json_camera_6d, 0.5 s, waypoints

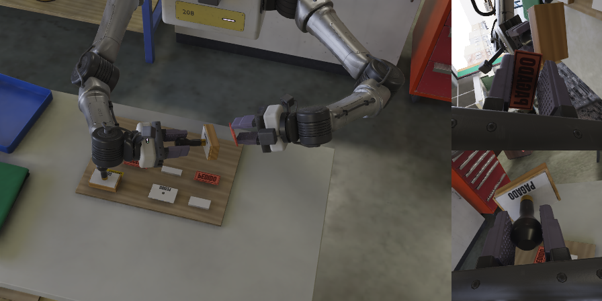R -102 -17 1424, 96 -5 28, 17 89 -41, 29. L 34 -46 1389, -93 5 37, 23 85 46, 29. Camera 1372, 5 -61 -79
{"right": {"position": [-0.102, -0.017, 1.424], "rotation": [0.232, -0.444, -0.866, 0.170, 0.895, -0.413], "gripper": 0.029}, "left": {"position": [0.034, -0.046, 1.389], "rotation": [0.295, -0.516, 0.804, 0.234, 0.855, 0.463], "gripper": 0.029}}

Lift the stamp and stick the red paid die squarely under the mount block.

{"right": {"position": [-0.118, -0.005, 1.378], "rotation": [-0.020, -0.288, -0.957, 0.234, 0.930, -0.285], "gripper": 0.000}, "left": {"position": [0.001, -0.041, 1.385], "rotation": [0.250, -0.801, 0.543, 0.100, 0.580, 0.809], "gripper": 0.000}}
